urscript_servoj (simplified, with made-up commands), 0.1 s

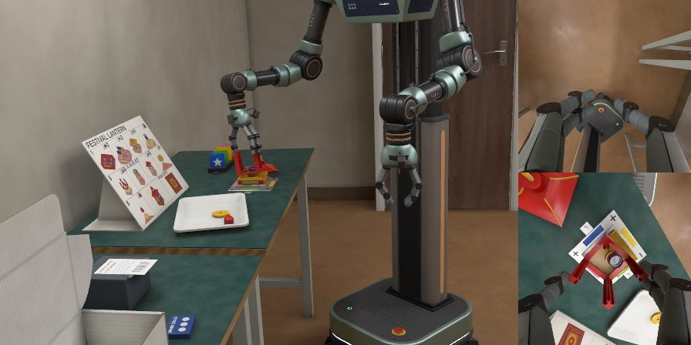R joints 5 14 85 22 -91 -94, 444 -296 120, -1 14 -99, -4 99 14, 99, tips 0 -59 146, 12 57 147, -12 58 147. L joints 10 21 72 20 -83 126, 461 395 94, 1 0 -100, 68 -74 0, 26, tips 0 22 146, 12 -20 146, -12 -20 146. Torso joints 917. Base. Camera 1592 1356 583, -57 -78 -26, -80 60 -7
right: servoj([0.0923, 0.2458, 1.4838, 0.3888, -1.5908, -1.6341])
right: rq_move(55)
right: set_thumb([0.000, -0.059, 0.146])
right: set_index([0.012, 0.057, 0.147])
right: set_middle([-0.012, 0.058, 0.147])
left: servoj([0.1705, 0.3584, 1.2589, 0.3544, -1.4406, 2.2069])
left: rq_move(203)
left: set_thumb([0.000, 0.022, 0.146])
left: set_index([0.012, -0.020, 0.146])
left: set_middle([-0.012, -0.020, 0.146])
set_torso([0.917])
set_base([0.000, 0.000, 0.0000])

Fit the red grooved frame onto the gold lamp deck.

right: servoj([0.0879, 0.2225, 1.5152, 0.3398, -1.6144, -1.6050])
right: rq_move(85)
right: set_thumb([0.000, -0.045, 0.147])
right: set_index([0.012, 0.046, 0.148])
right: set_middle([-0.012, 0.046, 0.148])
left: rq_move(202)
left: set_index([0.012, -0.021, 0.147])
left: set_middle([-0.012, -0.021, 0.147])
